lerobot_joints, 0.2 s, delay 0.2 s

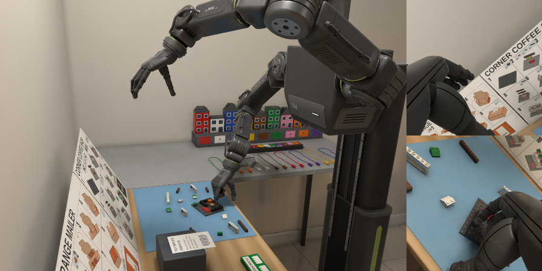R joints 4 59 -60 125 8 -49 59, 303 -169 829, -13 8 -99, 95 30 -10, 39, tips 13 4 104, 12 74 105, 5 36 62, -8 33 55, -18 33 50. L joints 124 12 -110 87 88 -69 76, 566 -22 1251, 0 0 -100, -100 0 0, 81, tips 13 10 103, 18 -89 104, 3 -90 105, -11 -90 102, -24 -88 86. Torso joints 836. Base. Camera 697 898 1412, -27 -92 -29, -96 27 1
{"right_j1.pos": 4.5, "right_j2.pos": 59.0, "right_j3.pos": -59.6, "right_j4.pos": 124.7, "right_j5.pos": 7.9, "right_j6.pos": -49.1, "right_j7.pos": 59.3, "right_grip.pos": 48, "right_thumb_x.pos": 13.1, "right_thumb_y.pos": 3.9, "right_thumb_z.pos": 104.4, "right_index_x.pos": 12.2, "right_index_y.pos": 74.2, "right_index_z.pos": 105.0, "right_middle_x.pos": 5.2, "right_middle_y.pos": 36.5, "right_middle_z.pos": 62.2, "right_ring_x.pos": -8.4, "right_ring_y.pos": 33.4, "right_ring_z.pos": 55.5, "right_little_x.pos": -17.7, "right_little_y.pos": 32.9, "right_little_z.pos": 49.8, "left_j1.pos": 123.5, "left_j2.pos": 12.0, "left_j3.pos": -110.3, "left_j4.pos": 87.0, "left_j5.pos": 87.5, "left_j6.pos": -68.9, "left_j7.pos": 76.1, "left_grip.pos": 100, "left_thumb_x.pos": 12.7, "left_thumb_y.pos": 10.4, "left_thumb_z.pos": 103.3, "left_index_x.pos": 17.7, "left_index_y.pos": -89.1, "left_index_z.pos": 104.2, "left_middle_x.pos": 3.3, "left_middle_y.pos": -89.6, "left_middle_z.pos": 105.2, "left_ring_x.pos": -10.5, "left_ring_y.pos": -90.1, "left_ring_z.pos": 102.1, "left_little_x.pos": -23.7, "left_little_y.pos": -87.9, "left_little_z.pos": 85.7, "t1.pos": 835.6, "forward.pos": 0.0, "left.pos": 0.0, "turn_left.pos": 0.0}

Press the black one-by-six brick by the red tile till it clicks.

{"right_j1.pos": 5.0, "right_j2.pos": 58.9, "right_j3.pos": -59.8, "right_j4.pos": 124.4, "right_j5.pos": 9.4, "right_j6.pos": -49.5, "right_j7.pos": 58.5, "right_grip.pos": 49, "right_thumb_x.pos": 13.1, "right_thumb_y.pos": 4.0, "right_thumb_z.pos": 104.4, "right_index_x.pos": 12.8, "right_index_y.pos": 75.3, "right_index_z.pos": 105.5, "right_middle_x.pos": 5.2, "right_middle_y.pos": 36.3, "right_middle_z.pos": 61.7, "right_ring_x.pos": -8.4, "right_ring_y.pos": 33.5, "right_ring_z.pos": 54.9, "right_little_x.pos": -17.5, "right_little_y.pos": 32.8, "right_little_z.pos": 49.7, "left_j1.pos": 123.4, "left_j2.pos": 11.8, "left_j3.pos": -110.3, "left_j4.pos": 86.3, "left_j5.pos": 87.7, "left_j6.pos": -68.9, "left_j7.pos": 75.5, "left_grip.pos": 100, "left_thumb_x.pos": 12.7, "left_thumb_y.pos": 10.4, "left_thumb_z.pos": 103.3, "left_index_x.pos": 17.7, "left_index_y.pos": -89.1, "left_index_z.pos": 104.2, "left_middle_x.pos": 3.3, "left_middle_y.pos": -89.6, "left_middle_z.pos": 105.2, "left_ring_x.pos": -10.5, "left_ring_y.pos": -90.1, "left_ring_z.pos": 102.1, "left_little_x.pos": -23.7, "left_little_y.pos": -87.9, "left_little_z.pos": 85.7, "t1.pos": 834.2, "forward.pos": 0.2, "left.pos": 0.1, "turn_left.pos": 0.0}
